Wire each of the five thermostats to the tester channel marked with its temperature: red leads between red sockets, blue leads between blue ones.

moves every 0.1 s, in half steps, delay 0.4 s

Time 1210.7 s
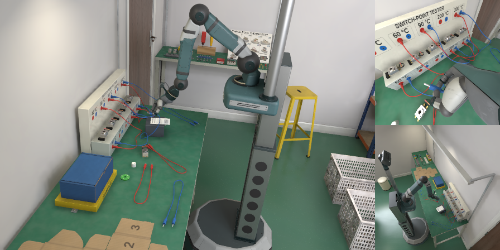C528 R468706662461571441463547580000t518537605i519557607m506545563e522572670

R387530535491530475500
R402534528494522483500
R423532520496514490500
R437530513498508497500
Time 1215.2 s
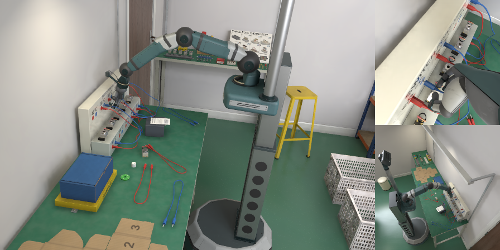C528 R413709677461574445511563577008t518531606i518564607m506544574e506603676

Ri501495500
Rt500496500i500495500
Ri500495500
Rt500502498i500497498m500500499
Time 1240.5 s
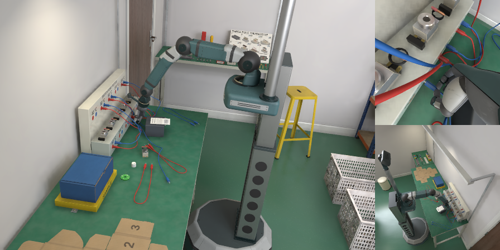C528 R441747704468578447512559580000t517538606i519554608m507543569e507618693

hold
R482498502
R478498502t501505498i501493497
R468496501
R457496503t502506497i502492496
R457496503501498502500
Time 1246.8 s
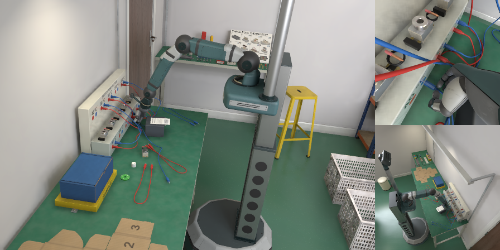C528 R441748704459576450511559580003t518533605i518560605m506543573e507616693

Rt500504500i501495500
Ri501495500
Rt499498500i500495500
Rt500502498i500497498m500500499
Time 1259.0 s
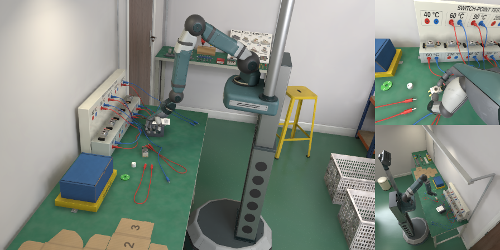C528 R474722630495583445420529552012t517528607i518566608m506544574e516583652

R552546390508452521500
R543550410505462516500
R526556444502478511500
R512558474
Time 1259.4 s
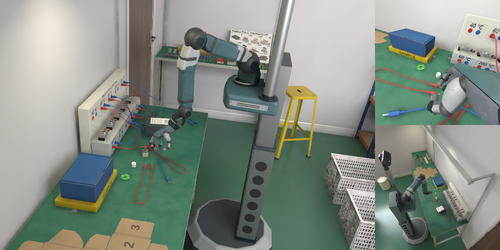C528 R486731606502588453401510514012t517528607i518566608m506544574e517594634

R503540493498498501500
hold
hold
hold
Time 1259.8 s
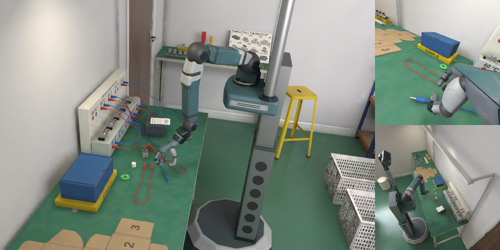C528 R494742591504590457400500491012t518528607i518566608m506544574e520606621

R505514490500498500500
R510530478500494500500
R512540474500494500500
R511538477500494500500
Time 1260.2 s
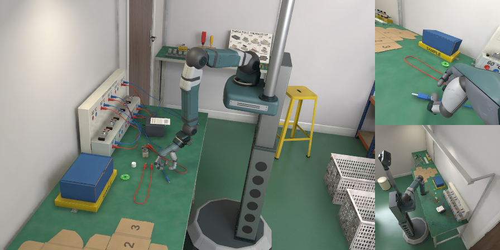C528 R494745591504590456400500490012t518528607i518566608m506544574e520611620

R507534484
R504528491500498500500
R501516497
hold
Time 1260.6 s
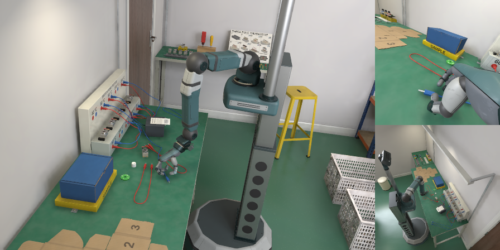C528 R496751587505590456401500487012t518528607i518566608m506544574e521616617

hold
hold
Rt500505500i500495500
hold
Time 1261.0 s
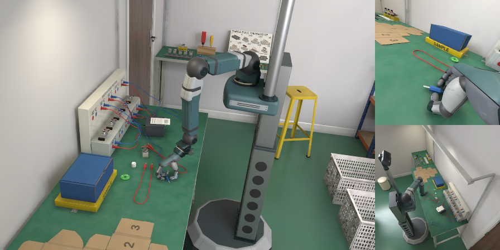C528 R496755585506590456401500486012t518528606i518566608m506544574e521622615

hold
R501502502i501495500
Ri501495500
Rt499501500
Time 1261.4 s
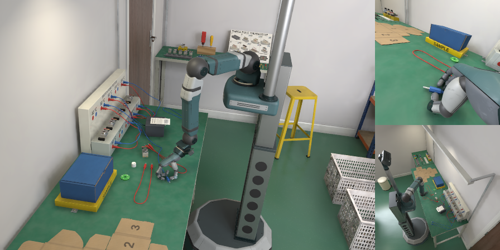C528 R496755585506590457401500486009t518530606i518564608m506544574e521622615

Ri499500500
Rt500503498i501496498m500500499
Rt501509495i502490494m500500497
Rt501513493i503486492
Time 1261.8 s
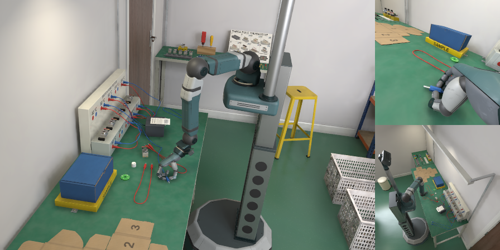C528 R496755585506590456401500486003t518533606i519559608m506544574e521622615

Rt500509495i501491495m500500497
R500494500t500506497i501494498m500500497
R500488500t500506498i501495499m500500497
R500480500m500500497
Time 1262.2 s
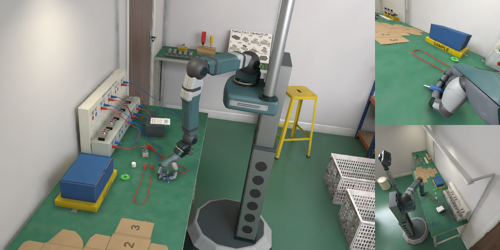C528 R496756585506590457401500486001t518535605i519557606m506544572e521622615

R500474500m500500497
R500470500
R500472500i501494497m500500497
R500482500
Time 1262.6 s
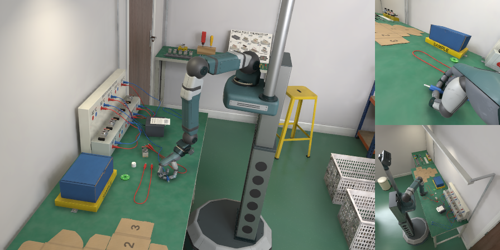C528 R496754585506590457401500486001t518534606i519557607m506544569e521621615

hold
Rm500501498
hold
hold
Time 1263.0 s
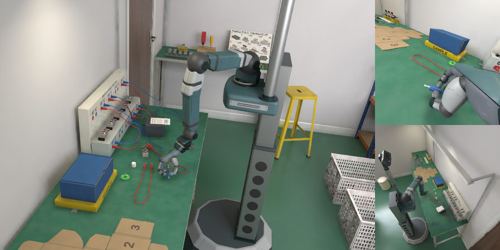C528 R496749585506590456401500486001t518534606i519557608m506544566e522615616

R500498500
Re501498502
Re502498503
Re504498502
R500498500e505498504
Re505498504
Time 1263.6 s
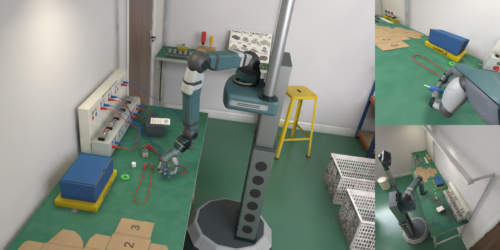C528 R496748585506590456401500486001t518534606i519557608m506545563e522614616

Re506498506
R500498500e509498506
Re510500508
Re512498509
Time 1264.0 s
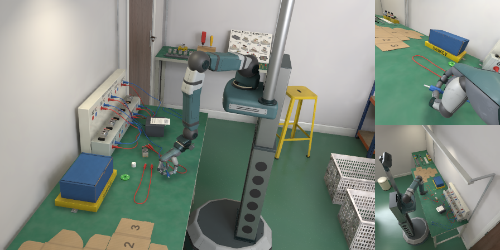C528 R496748585506590456401500486001t518534606i519557608m506545563e523614616

Re512500509
Re514500510
Re514500510
Re512502509
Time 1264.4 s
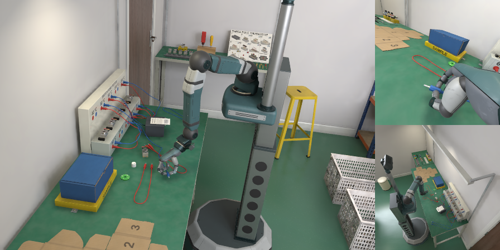C528 R496748585506590457401500486001t518534606i519557608m506545563e524614618

R500500500e511502507
Re509502506
R500502500e508502505
Re505502504
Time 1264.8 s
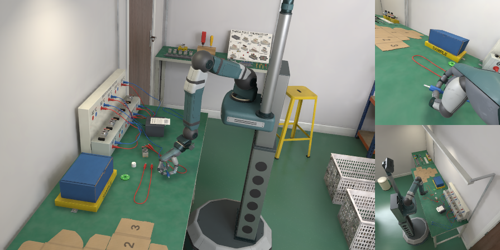C528 R496748585506590456401500486001t518534606i519557608m506545563e527615620

hold
hold
hold
hold
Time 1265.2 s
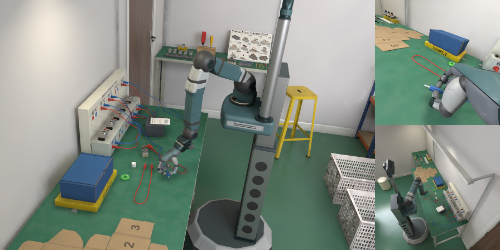C528 R496748585506590457401500486001t518534606i519557608m506545563e529615621

R500502500
hold
Re494500494
Re489500490
Re486500490
Re486502490
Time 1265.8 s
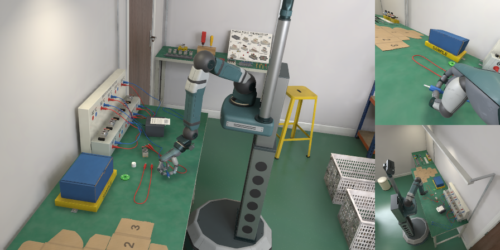C528 R496748585506590457401500486001t518534606i519557608m506545563e529615621

Re488500491
Re490500492
Re491500494
R500498500
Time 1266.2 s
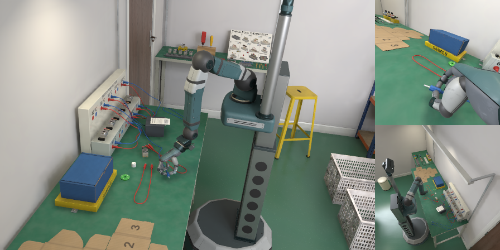C528 R496748585506590457401500486001t518534606i519557608m506545563e527615620

Re496498498
hold
hold
hold
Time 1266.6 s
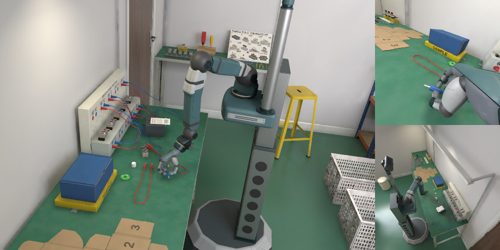C528 R496748585506590457401500486001t518534606i519557608m506545563e525615618

R501500502
Rt502506497
R501498502
Re505498504
R500498500e509498506
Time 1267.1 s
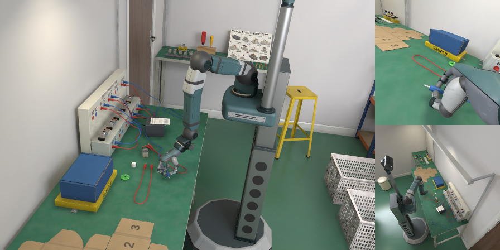C528 R496748585506590456401500486001t518534606i519557608m506545563e525615618

Re510500508
Re510498508
Re512500509
Re514500510
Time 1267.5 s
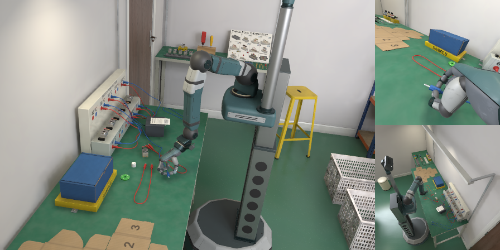C528 R497748585506590457401500486001t519534606i519556608m506545563e525614618

R500500500e512502509
R500500500e510502508
hold
hold
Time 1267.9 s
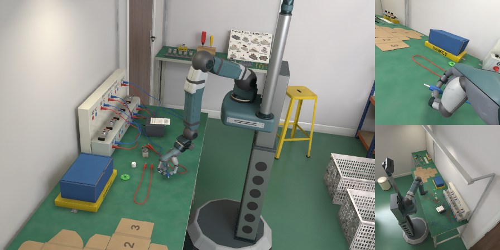C528 R496748585506590456401500486001t519534606i519556608m506545563e527615620

hold
hold
hold
hold
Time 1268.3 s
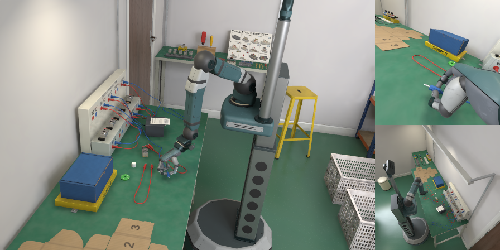C528 R496748585506590457401500486001t519534606i519556608m506545563e529615622

R500502500
Re495502496
Re490500492
Re486498490
Re486500490
Re488500491
Re490500492
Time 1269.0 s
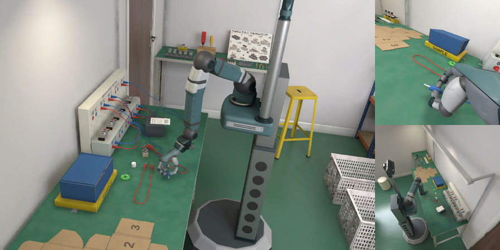C528 R496748585506590457401500486001t519534606i519556608m506545563e529615621

Re491498494
R500498500e492498495
hold
hold
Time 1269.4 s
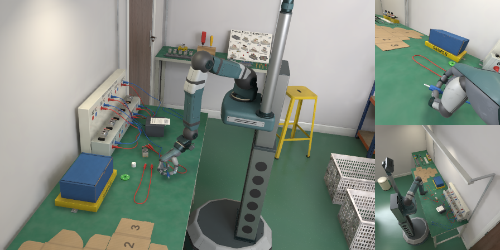C528 R496749585506590457401500486001t519534606i519556608m506545563e526615619

hold
hold
hold
hold
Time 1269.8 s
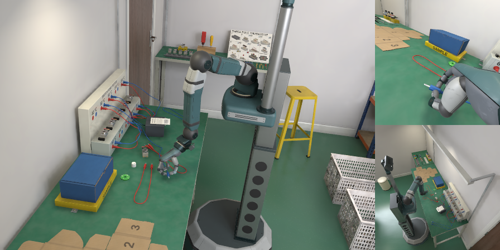C528 R496748585506590456401500486001t519534606i519556608m506545563e525615618

R500498500e502498503
Re507498503
Re509500506
Re512500509
Re514500510
Re512500509
